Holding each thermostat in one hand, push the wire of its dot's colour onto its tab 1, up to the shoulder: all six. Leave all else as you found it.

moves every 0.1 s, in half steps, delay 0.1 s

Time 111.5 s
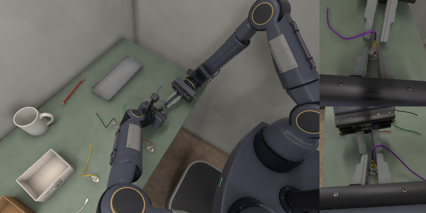C559 R523660350427530438436501577013e594570382 L522668349553563557573500432015e494590249

R501498497501500502487
hold
R501500497500500500500
hold
hold
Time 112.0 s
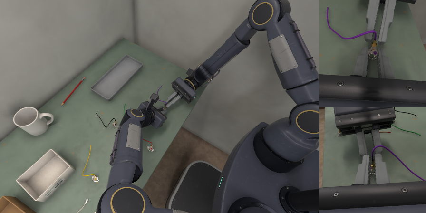C559 R523660350427529438436501577003e594570382 L522668349553563557573500432015e494590249

hold
R502500499
R502506499499500503500
R504514500497500503500
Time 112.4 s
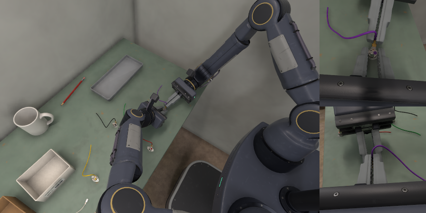C559 R523660350427529438436501577002e594570382 L522668349553563557573500432015e494590249

R504520500
R504528500
R504530500
R506534499
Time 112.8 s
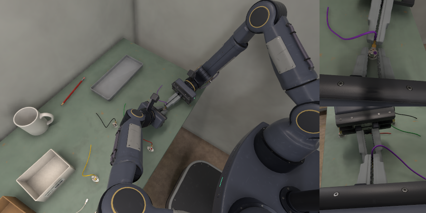C559 R523661350426524437435500576003e594574384 L522668349552563557573500432015e494590249

R506536499
R506536499
hold
hold
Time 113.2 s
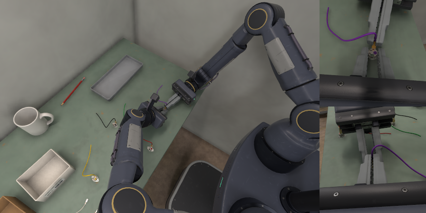C559 R523662350425521437435500576003e594576385 L522668349552563557574501432015e494590249

hold
R504522498
R501508497
R501498497
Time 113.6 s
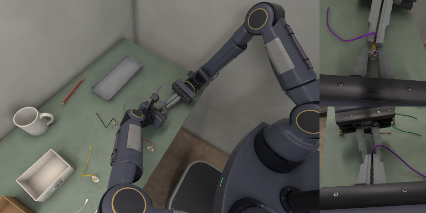C559 R523662350426523437436500576003e594576385 L522668349553563557573500432015e494590249

R501490497
R501490497
R501490497
hold
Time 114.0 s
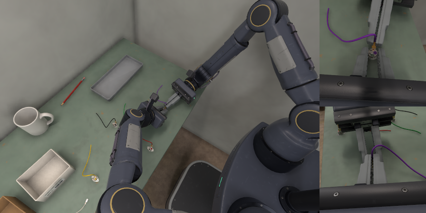C559 R523662350427528438436501577003e594572383 L522667349553562557573500432015e494590248

hold
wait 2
R501498497
R501502497499500503512 L499504498498500501510
R501504497 L499504498498500501508
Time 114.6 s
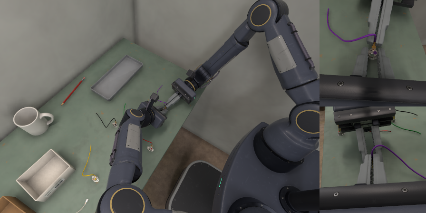C559 R523662350427528438436501577003e594572383 L522667349553562557573500432015e494590248

R502502499
hold
hold
hold
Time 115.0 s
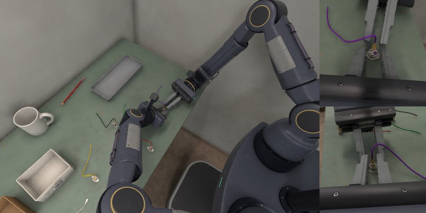C559 R523662350426527438436500577015e594573384 L522668349553563557573500432025e494590249

hold
hold
hold
hold
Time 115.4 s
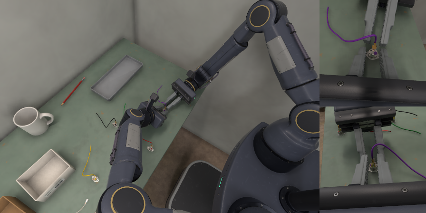C559 R523662350426527438436500577015e594573384 L522668349553563557573500432023e494590249

hold
R520490515510500489500 L483490477
R542480534518500476500 L464480455
R562460549523506469500 L447460438502492499500
R568444552524516471500 L444444435504484498500e495466417
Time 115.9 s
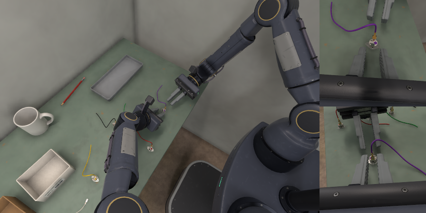C559 R529659355430540441436501577015e596565381 L517665343553563557574500432023e494588244

R562418549516530482500 L450418444505470497500e504448403
R548402537507542490526 L461404454506458495517
R534406526504540494500 L474408468506460495500
R520426515505530491500 L484426479507470497500
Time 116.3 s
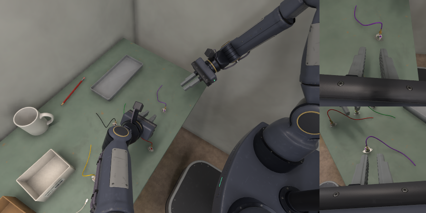C559 R541642364424554463457500590015e611542369 L507648332538559571588500452023e495576225

R510460507504516494500 L492458493504484498500
hold
L501498502
hold
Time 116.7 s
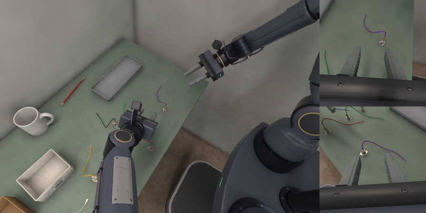C559 R542635366423557472466500594041e620533360 L505640331532558575592500461040e498569218

hold
hold
hold
hold
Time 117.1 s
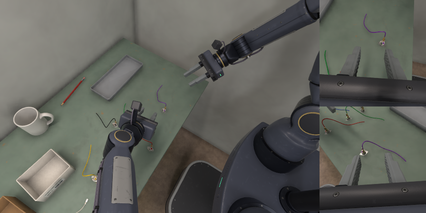C559 R542635366423557472466499594041e620533360 L505640331532558575592500461040e498569218

hold
hold
hold
hold
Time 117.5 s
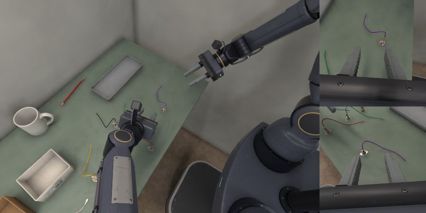C559 R542635366423557472466500594041e620533360 L505640331532558575592500461040e498569218

done
